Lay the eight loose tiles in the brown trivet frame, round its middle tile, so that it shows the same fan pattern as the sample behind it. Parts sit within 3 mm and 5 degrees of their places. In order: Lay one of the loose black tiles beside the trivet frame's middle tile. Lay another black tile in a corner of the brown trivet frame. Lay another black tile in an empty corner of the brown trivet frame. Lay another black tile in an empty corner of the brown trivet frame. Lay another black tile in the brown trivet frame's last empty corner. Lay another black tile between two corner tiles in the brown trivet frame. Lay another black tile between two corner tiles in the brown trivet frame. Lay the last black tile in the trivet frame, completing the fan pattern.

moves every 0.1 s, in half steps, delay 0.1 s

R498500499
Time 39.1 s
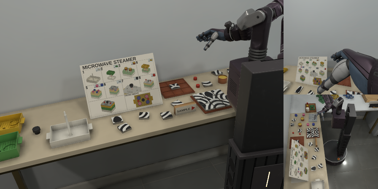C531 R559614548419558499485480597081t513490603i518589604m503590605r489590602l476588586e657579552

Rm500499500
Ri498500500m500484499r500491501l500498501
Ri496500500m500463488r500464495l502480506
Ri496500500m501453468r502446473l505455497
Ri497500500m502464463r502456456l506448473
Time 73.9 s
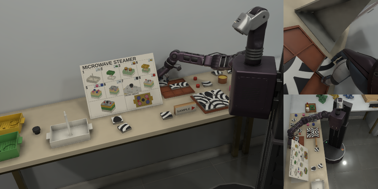C531 R516709634500599516403504475033t513509605i512572605m505537553r492536547l482535543e597668606

Rt500497500i500503500r500499500
Rt500495500i500505500
Rt500489500i500509500m500499504r500499503l500500502
Rt500491500i500506500m500500505l500499503
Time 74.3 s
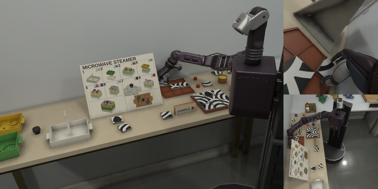C531 R516709634498599512403501476038t513506605i512575605m505537553r492535547l482535543e597668606

Rt500495500m500500506r500499506l501498505
Ri500499500m500500505
R501494498m500500504r500500502l500500503
R501492498m500500503r500500502l500500501
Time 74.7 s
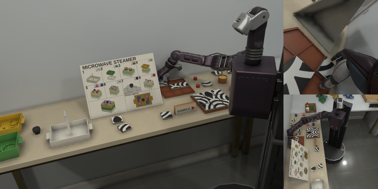C531 R516709635498599512403501476049t513498605i512581605m505537559r492534552l482533547e597668606

R501492498l500500502
Rl500500501
Rr500500502l500500501
hold
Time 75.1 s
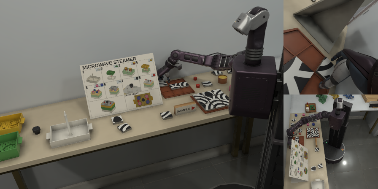C531 R516708635498599512403501476048t513498605i512580605m505537562r492534555l482533550e597668606

hold
R503480500
R513462502
R545458510504504501500
R579468517507506500500
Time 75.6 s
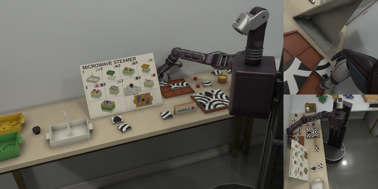C531 R517704635498599512403501476048t513498605i512580605m505537562r492534556l482533550e598667607

R609476526507510500500e615444518
R626480531507510500500e627410515
R630484529508510499500e616352509
R626486526510508500500e581306496
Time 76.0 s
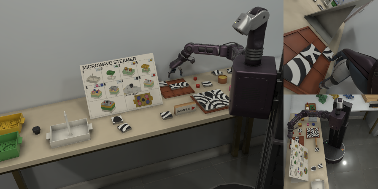C531 R540699641499598518402502482048t513498605i512580605m505537562r492534556l482533550e619655611

R627488529510510500500e553324481
R634488536510514500500
R635490538509514501500
R635494535509512501500
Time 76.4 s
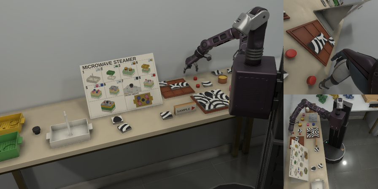C531 R566697648500597525401503490048t513498605i512580605m505537562r492534556l482533550e633622607

R633496534510512500500e577498461
R632498532510512500500e578516460
R630502531508510499500e577532457
R631504530508510499500e574542455
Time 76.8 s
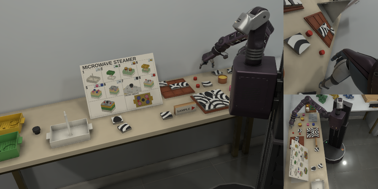C531 R593696656501595532400502498048t513498605i512580605m505537562r492534556l482533550e649620599

R631504530510510500500
R627506532510510500500e551550463
R617508529510510500500
R602510526507510500500
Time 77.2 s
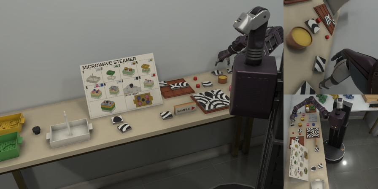C531 R620697662503592538400501505048t513498605i512580605m505537562r492534556l482533550e662629590

R578512519507508500500
R557514513e511542491
R528510505503502500500
hold
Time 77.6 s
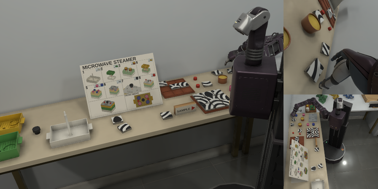C531 R635700666504591542400500510048t513498605i512580605m505537562r492534556l482533550e667637586

R498498499
hold
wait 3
R494498501
hold
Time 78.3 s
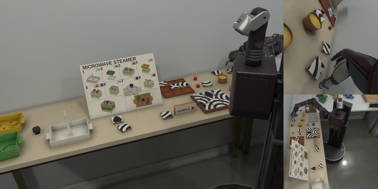C531 R635700666504591542400500510048t513498605i512580605m505537562r492534556l482533550e667638586

hold
R497500498
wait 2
R496512495500502500500
R497526490
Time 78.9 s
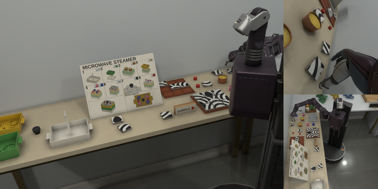C531 R635700667504591542401500510048t513498605i512580605m505537562r492534556l482533550e667639586

R495536489500502500500
R496538492
R496534495
R497526498t500504500i500496500
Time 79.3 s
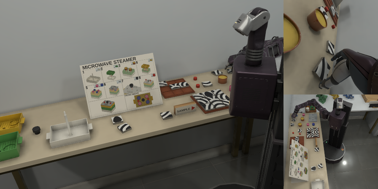C531 R635708665504591542401500511048t513498605i512580605m505537562r492534556l482533550e667642586

R498516499
R498510499i500496500
R497506498t500503500i500496500
Ri500496500
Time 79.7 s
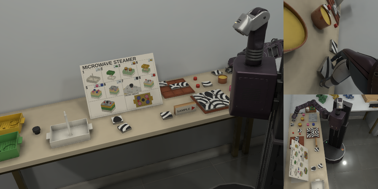C531 R635711665504591542401500511042t513502605i512576605m505537562r492534556l482533550e666645586

Rt500503500i500496500
Ri500496500
Rt500502500i500495500
R498498499t500502500
Rt500499500i500499500
Rt500504500i501495500m500500499r500500499
Rt500509500i501491500m500500497r500500497l500500498
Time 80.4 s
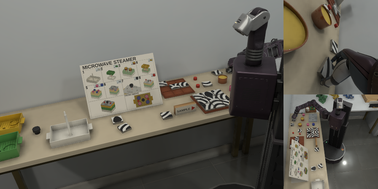C531 R635712665505591542401500511036t513504605i512570605m505537562r492534556l482533550e666645586

R497494498t500512500i501489499l501500498
R497478498m500500497
R490460497t501513499i501488498m500500497r500500498l501500498
R461454489501496498500r500500498
